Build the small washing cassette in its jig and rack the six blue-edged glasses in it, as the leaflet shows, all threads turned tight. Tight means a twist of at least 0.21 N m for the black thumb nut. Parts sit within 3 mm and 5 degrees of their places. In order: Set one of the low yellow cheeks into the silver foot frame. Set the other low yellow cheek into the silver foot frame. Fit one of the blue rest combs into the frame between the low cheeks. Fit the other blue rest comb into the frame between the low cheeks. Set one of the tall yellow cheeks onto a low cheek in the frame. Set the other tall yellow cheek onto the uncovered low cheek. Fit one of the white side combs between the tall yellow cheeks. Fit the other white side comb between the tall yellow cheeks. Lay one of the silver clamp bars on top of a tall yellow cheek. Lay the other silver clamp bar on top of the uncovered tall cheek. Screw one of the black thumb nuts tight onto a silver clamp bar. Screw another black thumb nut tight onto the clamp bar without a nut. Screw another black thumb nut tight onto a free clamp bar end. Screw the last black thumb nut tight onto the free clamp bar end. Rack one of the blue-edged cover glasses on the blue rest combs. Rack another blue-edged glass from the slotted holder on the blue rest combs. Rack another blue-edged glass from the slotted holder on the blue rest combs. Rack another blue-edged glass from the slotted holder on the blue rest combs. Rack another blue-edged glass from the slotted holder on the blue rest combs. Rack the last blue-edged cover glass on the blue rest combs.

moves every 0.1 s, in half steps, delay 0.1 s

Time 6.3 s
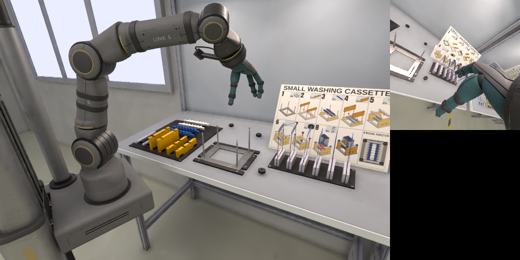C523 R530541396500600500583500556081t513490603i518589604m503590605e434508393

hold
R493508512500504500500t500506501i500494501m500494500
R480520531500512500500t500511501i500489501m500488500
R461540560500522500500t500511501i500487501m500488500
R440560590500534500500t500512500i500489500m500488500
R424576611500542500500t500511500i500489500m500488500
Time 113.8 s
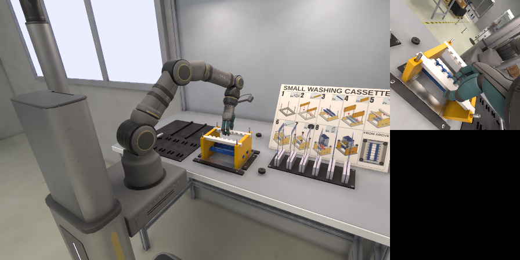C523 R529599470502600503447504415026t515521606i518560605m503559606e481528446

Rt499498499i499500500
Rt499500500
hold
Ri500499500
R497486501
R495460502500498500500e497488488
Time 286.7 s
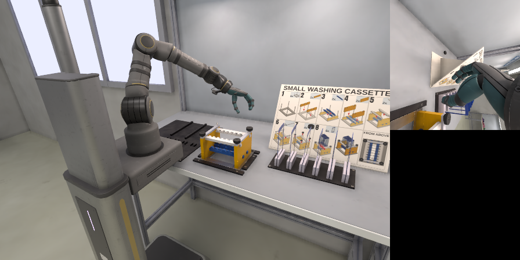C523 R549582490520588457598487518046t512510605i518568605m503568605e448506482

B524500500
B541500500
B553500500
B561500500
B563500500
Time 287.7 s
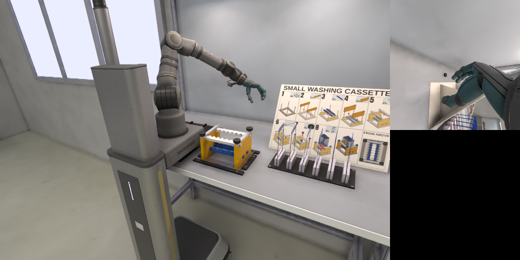C523 R574582526520588457598487518046t512510605i518568605m503568605e472506518

hold
hold
hold
hold
hold
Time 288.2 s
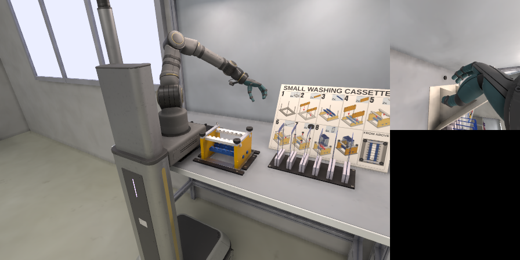C523 R575582529520588458598487518046t512510605i518568605m503568605e474506521

hold
R517522496
R535546493
R560580491
R579602488
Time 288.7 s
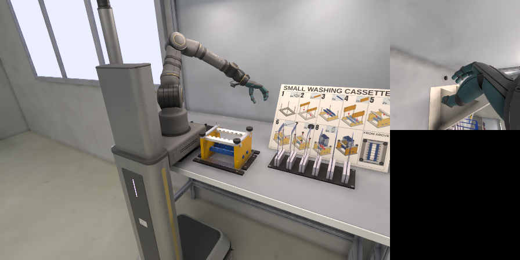C523 R578585528520588457598487518046t512510605i518568605m503568605e476508523

R590616482
R598616474
R603604468
R606586460
R607566454
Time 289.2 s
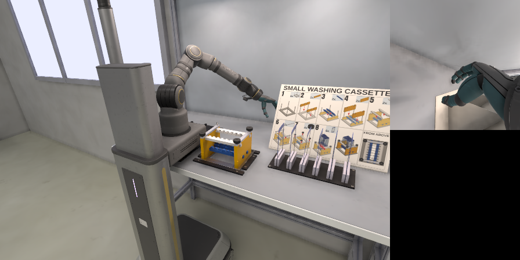C523 R596606524519588457598487517046t512510605i518568605m503568605e493523531

R604550449
R603538446
R602530446
R598524448
R591520450
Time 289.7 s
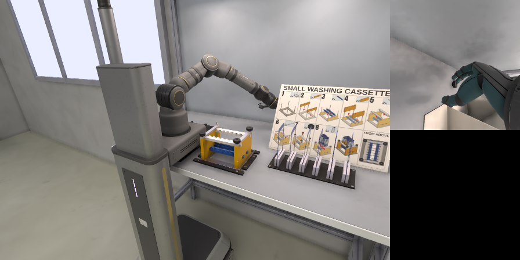C523 R615615515519588457598487517046t512510605i518568605m503568605e512535524

R581514454
R569510460
R555506467
R541504476
R527502483
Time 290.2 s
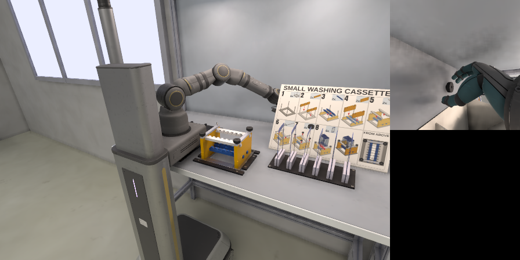C523 R630618507519588457598487518046t512510605i518568605m503568605e524544512

R515500491
R509498495
hold
hold
R500500500
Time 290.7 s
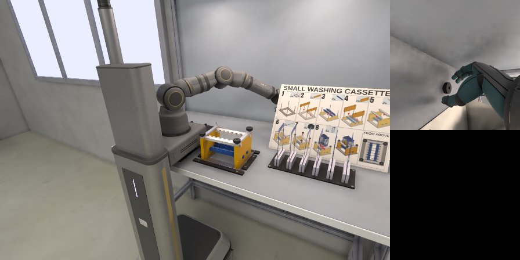C523 R632618505520588457598487518046t512510605i518568605m503568605e526547508

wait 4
R497500501
hold
hold
hold
R500498500
hold
hold
R509506493
R517512486
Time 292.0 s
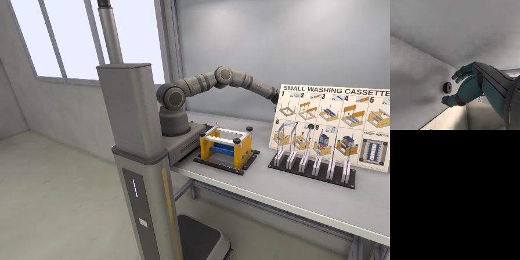C523 R632618505520588457598487518046t512510605i518568605m503568605e526547509

R520520484
R516522487
hold
hold
hold
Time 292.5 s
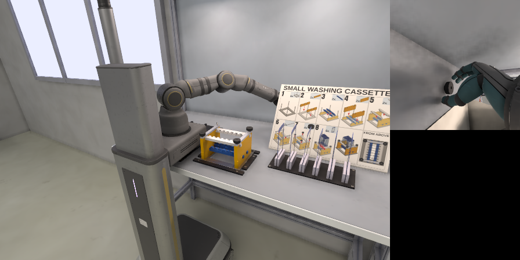C523 R635621503520588457598487518046t512510605i518568605m503568605e528552505

hold
hold
Rt502510500i500496501m500496501
Rt501510500
Rt501510500i500495500m500495500
Rt501509500i500493500m500495500
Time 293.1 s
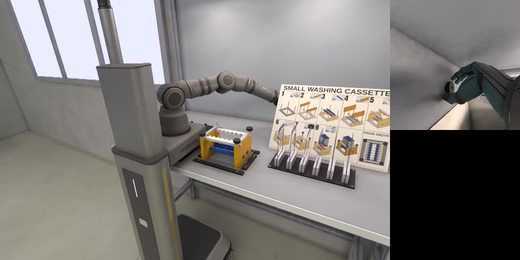C523 R635621503520588457598487518035t513518605i518565606m504565606e529553505

Rt501509500m500495500
Rt501506500i500494500m500495500
Rt501506499i500493499m500494499
Rt501507498
Rt500508498m500494498
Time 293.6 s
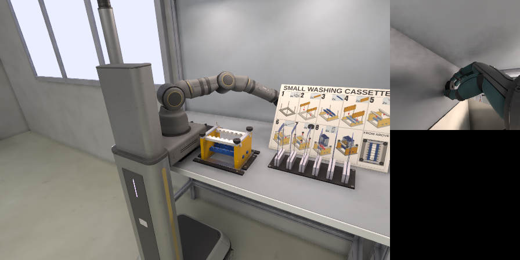C523 R635621503520588457598487518022t514524605i518559606m503558606e529553505

Rt500509498m500493498
Rt500511498
Rt499512498m500493498
hold
hold
